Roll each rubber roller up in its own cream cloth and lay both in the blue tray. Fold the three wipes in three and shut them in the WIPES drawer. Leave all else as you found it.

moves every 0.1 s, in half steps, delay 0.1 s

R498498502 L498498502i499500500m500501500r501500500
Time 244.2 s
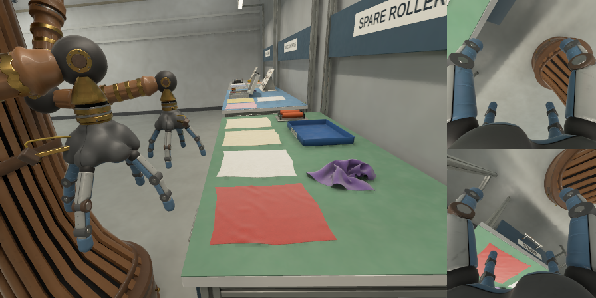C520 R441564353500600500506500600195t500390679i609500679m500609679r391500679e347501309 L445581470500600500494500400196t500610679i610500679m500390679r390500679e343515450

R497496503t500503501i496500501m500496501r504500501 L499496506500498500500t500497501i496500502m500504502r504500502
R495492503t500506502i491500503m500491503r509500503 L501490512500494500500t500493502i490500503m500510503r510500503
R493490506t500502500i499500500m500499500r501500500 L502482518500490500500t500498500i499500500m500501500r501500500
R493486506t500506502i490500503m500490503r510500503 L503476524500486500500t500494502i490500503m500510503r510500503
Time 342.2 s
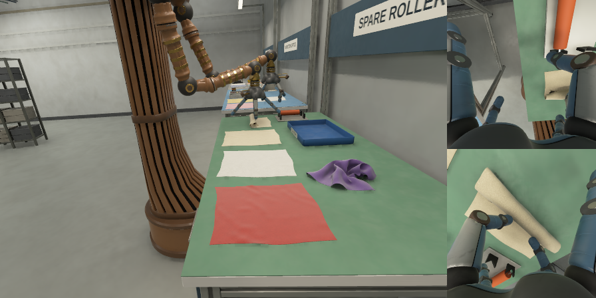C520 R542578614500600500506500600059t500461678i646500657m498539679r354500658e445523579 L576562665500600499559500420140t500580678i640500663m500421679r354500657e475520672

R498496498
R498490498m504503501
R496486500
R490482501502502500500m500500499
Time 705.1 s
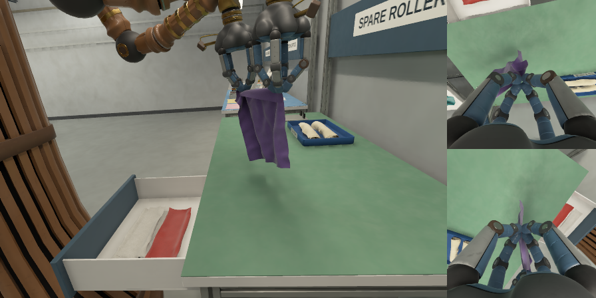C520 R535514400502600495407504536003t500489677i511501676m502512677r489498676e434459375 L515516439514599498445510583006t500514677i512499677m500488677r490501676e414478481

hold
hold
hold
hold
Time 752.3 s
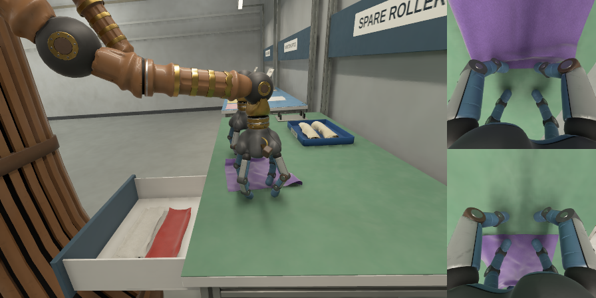C520 R522586401500600495425503566077t500451679i548500679m500549679r451500679e426486371 L517585474500600504437503422078t500549679i549500679m500452679r451500679e414498481

L496496502
L498494500i500499500
Rr497499501 L498492496t500499500i499500500
L500494492
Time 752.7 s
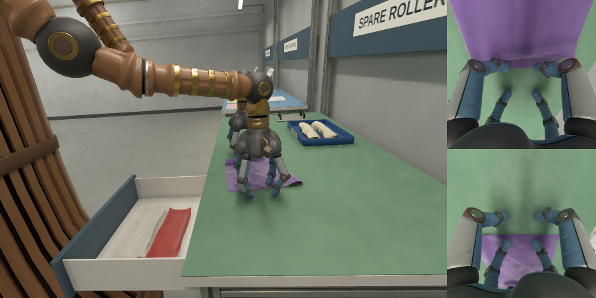C520 R522586401500600495425503566077t500451679i548500679m500549679r451500679e426486371 L517585474500600505438504422079t500550679i550500679m500452679r451500679e414498481

L499498490
L499498488
L499498486
L499500490
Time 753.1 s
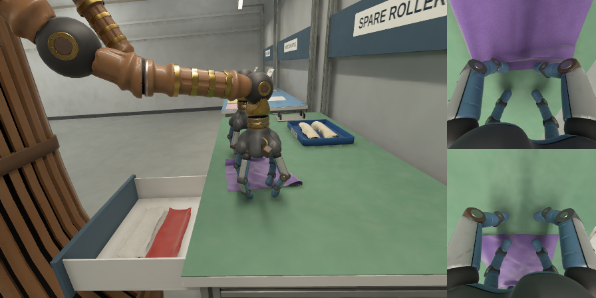C520 R522586401500600495425503566077t500451679i548500679m500549679r451500679e426486371 L517585473500600505437504422078t500549679i549500679m500452679r451500679e415498480

L498502494
L498502496
L498502496
Rr496499501 L498502498
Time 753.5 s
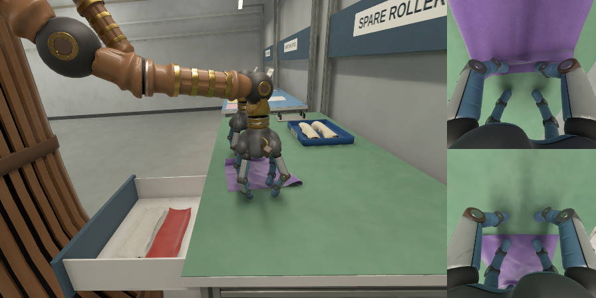C520 R522586401500600495425503566077t500451679i548500679m500549679r451500679e426486371 L517585471500600505438504422078t500549679i549500679m500452679r451500679e415498480

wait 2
Li500501500
R498502498m499504501
L498502498
L498504498
R496502500m499503501
hold
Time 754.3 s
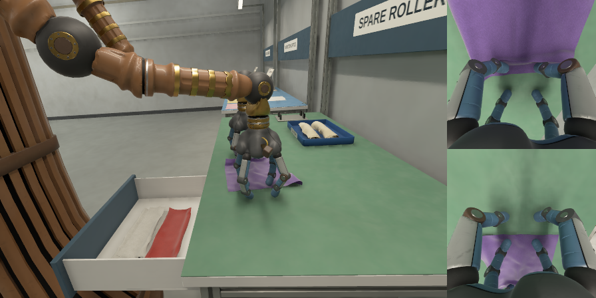C520 R522585401500600495425503566078t500451679i548500679m500549679r451500679e427486371 L518586471500600505437503422078t500549679i549499679m500452679r451500679e415498480

L498502500
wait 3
Rt500501500i499500500m499500500r500500501 L498504498m500501499r501500499
Rt500504499i494500499m500495499r505500499 Lt500496499i496500499m500506498r506500498
R496502502m500494499r506500499 L498502496i494500499m500507498r507500498
R496502502t500504499i494500498m500493498r506500498 L498502496t500496499
Ri496500499m500495499r506501499 L498502496t500497499m500504499r504500499
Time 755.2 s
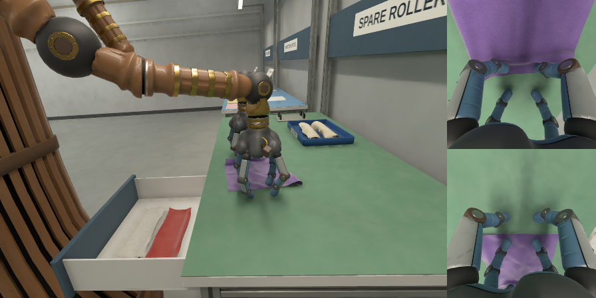C520 R522586402500600495425504566072t500454678i545500678m500546678r453499679e426486372 L518586471500600504437503422072t500547678i547499678m500456678r455500678e415498480

R496500500t500503499m500496499 L498502496t500497500i496501500
Rt500502500i498500500m500498500 L498502496t500497500i496501499m500502500r502500500
R496498502t500502500i498500500m500498500r503500500 L498502496
L498502494i497501499m500502500r502500500
